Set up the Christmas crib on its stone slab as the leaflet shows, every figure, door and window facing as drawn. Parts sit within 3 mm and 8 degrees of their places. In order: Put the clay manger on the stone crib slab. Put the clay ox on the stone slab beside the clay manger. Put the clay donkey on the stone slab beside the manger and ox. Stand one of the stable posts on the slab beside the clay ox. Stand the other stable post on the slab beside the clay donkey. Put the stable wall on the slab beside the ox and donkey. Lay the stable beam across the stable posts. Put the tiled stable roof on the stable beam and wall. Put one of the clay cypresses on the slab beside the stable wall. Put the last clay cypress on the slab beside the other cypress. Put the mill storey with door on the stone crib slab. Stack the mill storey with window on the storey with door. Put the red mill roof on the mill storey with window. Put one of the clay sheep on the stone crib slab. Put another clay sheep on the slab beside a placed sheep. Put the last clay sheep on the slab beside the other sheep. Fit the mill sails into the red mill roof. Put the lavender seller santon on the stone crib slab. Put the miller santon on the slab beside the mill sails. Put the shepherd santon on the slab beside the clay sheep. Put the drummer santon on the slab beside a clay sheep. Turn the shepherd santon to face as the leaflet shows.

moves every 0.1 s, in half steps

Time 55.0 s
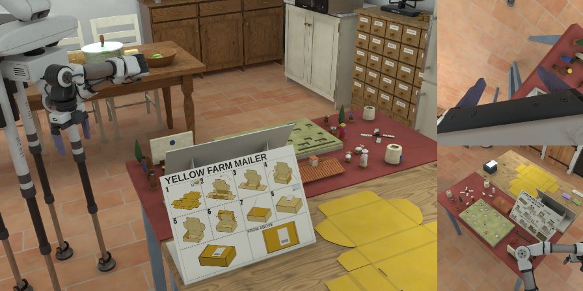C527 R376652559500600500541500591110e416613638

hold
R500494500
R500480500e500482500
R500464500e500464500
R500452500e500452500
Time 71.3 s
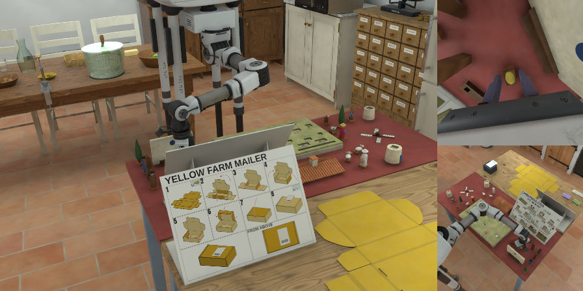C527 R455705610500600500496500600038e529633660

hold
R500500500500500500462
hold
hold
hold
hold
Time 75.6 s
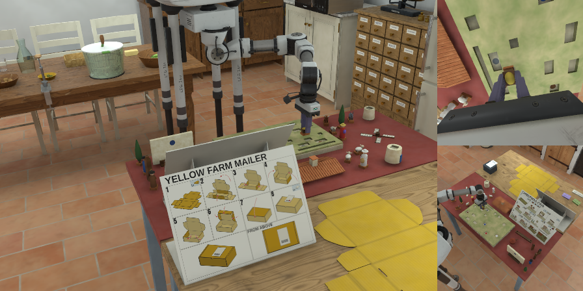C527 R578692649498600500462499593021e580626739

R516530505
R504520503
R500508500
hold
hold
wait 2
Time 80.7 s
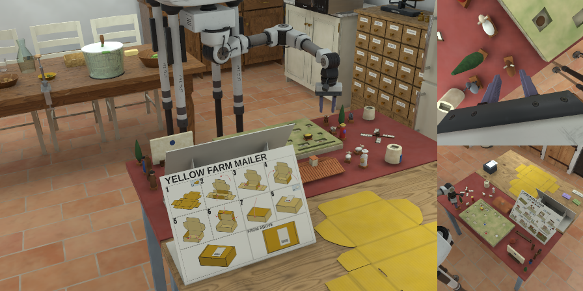C527 R609694701500600500401500515040e570625782

R500500500
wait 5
R500518500500498500500
R499536503
R499542503
R501536502
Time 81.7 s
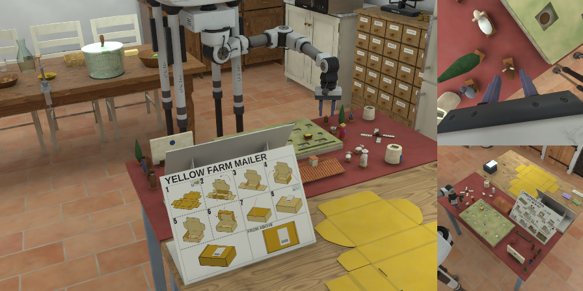C527 R609700702500600500401500514040e570628782

R500530500
R500524500
hold
R499504498
hold
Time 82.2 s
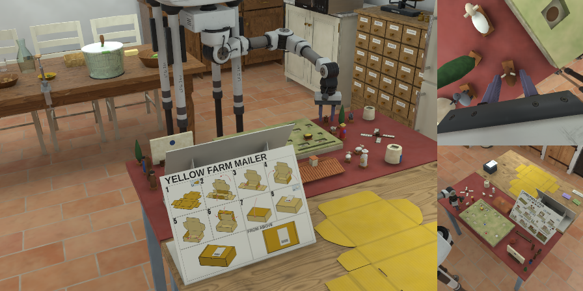C527 R609705701500600500401500514040e570630781

R500500500500500500460
hold
hold
hold
hold
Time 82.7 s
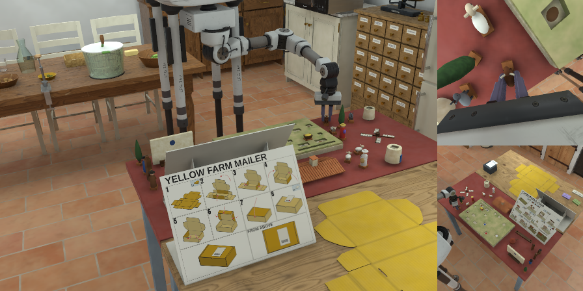C527 R609705702500600500401500514017e570630781

hold
R500496500
R500490500
R500482500
R500474500
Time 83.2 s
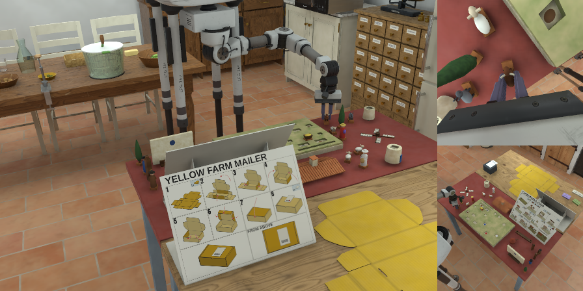C527 R609702701500600500401500514017e570629782

R500476500
hold
hold
R500500500
hold
R501488497
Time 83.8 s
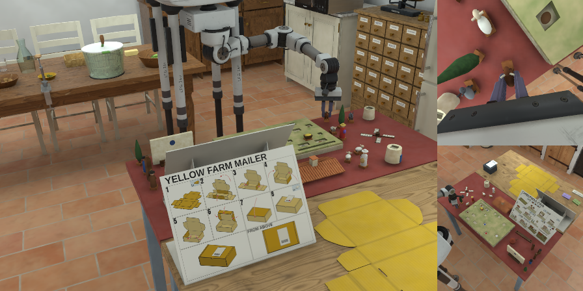C527 R609699701500600500401500514017e570627782

R501470493
R503452476500504500500
R504442452500514500500
R506438431500524500500
R507438417500534500500
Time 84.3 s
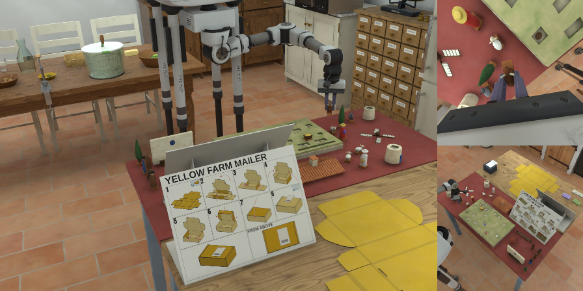C527 R610686690500600500403500526017e573622775

R508440409500542500500
R507440408500548500500
R507440408500550500500
R504440407500552500500
R500440407499552498500
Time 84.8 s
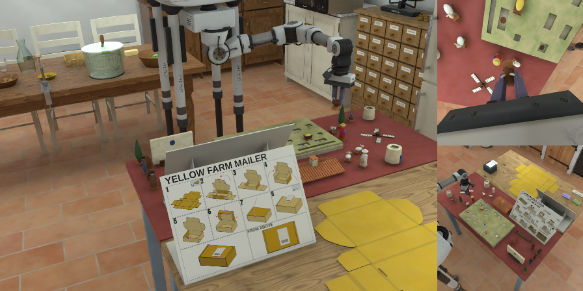C527 R612670666499600500424499565017e578616752

R494442408499552498500
R480442413500550500500
R460444422500546500500
R440470444499540498500
R422508474499532498500
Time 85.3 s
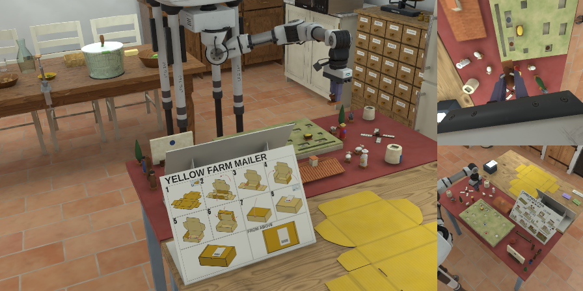C527 R601658647500600500457500590017e577610733

R430554492498522501500
R455586501499510503500
R480604501
R493608499e508560502
R497598499500500500500
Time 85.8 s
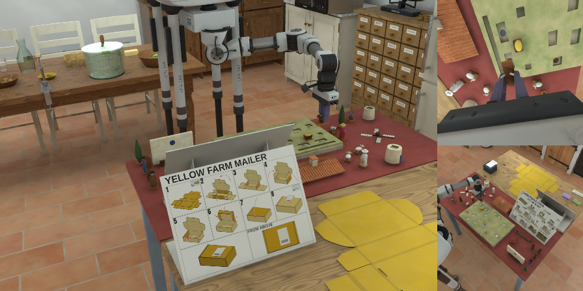C527 R593682647499600500464499593017e579621736

R498582501
R500564500
R500548500
R501530502
R500514500
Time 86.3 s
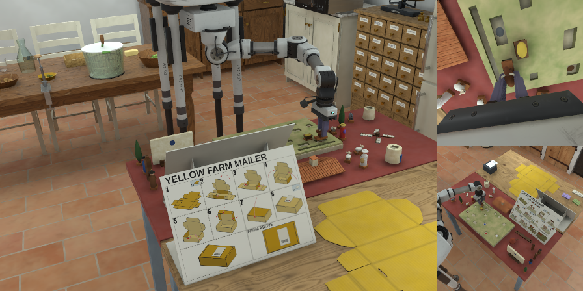C527 R593695647499600500464500593017e579629735

hold
hold
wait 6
R501504502
R501508502
R501510502
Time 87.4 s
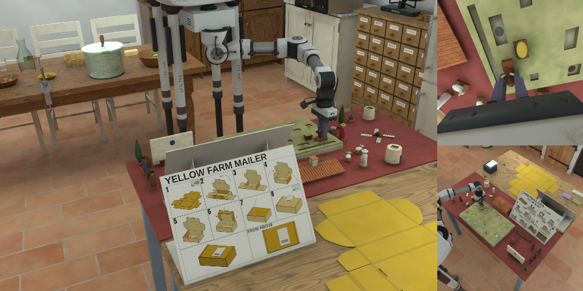C527 R593696647499600500464500593017e579629736

R500508500
R500508500
R499508498
R500510500
R500508500
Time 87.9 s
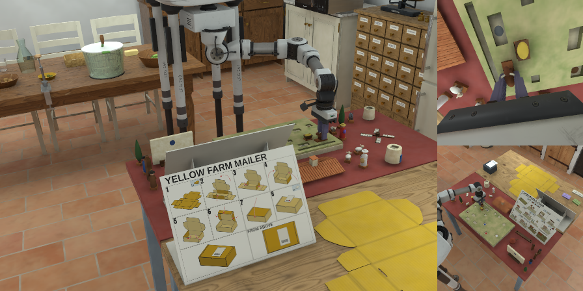C527 R593699647499600500464500593017e579630735

R500506500
hold
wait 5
R500502500500500500513
hold
hold
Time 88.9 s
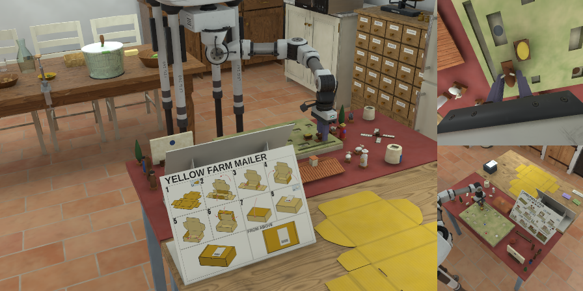C527 R593699647499600500464500593030e579631735

hold
R500486500
R500466500
R501440502
R505418504
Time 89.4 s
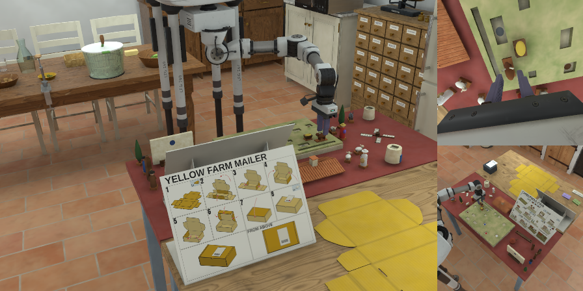C527 R593690647500600500464500593030e580627736

R518408520500490500508
R535414545500476500500
R550432568500462500500
R561454580500450500500
R566476589502442499500
